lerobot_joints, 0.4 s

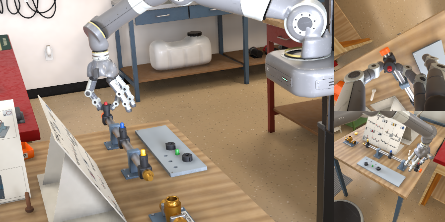R joints 28 67 -20 54 1 72 139, 645 -437 117, 0 0 -100, -90 43 0, 27, tips 0 -26 176, 30 95 176, 0 25 177, -30 98 176. Torso joints 909. Base. Camera 786 1535 735, -17 -93 -32, -98 21 -7
{"j1.pos": 27.7, "j2.pos": 67.4, "j3.pos": -20.2, "j4.pos": 54.1, "j5.pos": 1.4, "j6.pos": 72.4, "j7.pos": 139.2, "grip.pos": 18, "thumb_x.pos": 0.0, "thumb_y.pos": -25.7, "thumb_z.pos": 175.7, "index_x.pos": 30.3, "index_y.pos": 95.0, "index_z.pos": 176.4, "middle_x.pos": 0.0, "middle_y.pos": 24.6, "middle_z.pos": 177.3, "ring_x.pos": -30.3, "ring_y.pos": 97.5, "ring_z.pos": 175.5, "t1.pos": 909.1, "forward.pos": 0.0, "left.pos": 0.0, "turn_left.pos": 0.0}

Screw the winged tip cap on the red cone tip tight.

{"j1.pos": 25.3, "j2.pos": 68.4, "j3.pos": -25.7, "j4.pos": 53.9, "j5.pos": 6.1, "j6.pos": 73.8, "j7.pos": 159.9, "grip.pos": 8, "thumb_x.pos": 0.0, "thumb_y.pos": -15.0, "thumb_z.pos": 171.5, "index_x.pos": 30.3, "index_y.pos": 95.8, "index_z.pos": 175.9, "middle_x.pos": 0.0, "middle_y.pos": 8.6, "middle_z.pos": 172.1, "ring_x.pos": -30.3, "ring_y.pos": 97.8, "ring_z.pos": 175.4, "t1.pos": 909.1, "forward.pos": 0.2, "left.pos": 0.0, "turn_left.pos": 0.0}
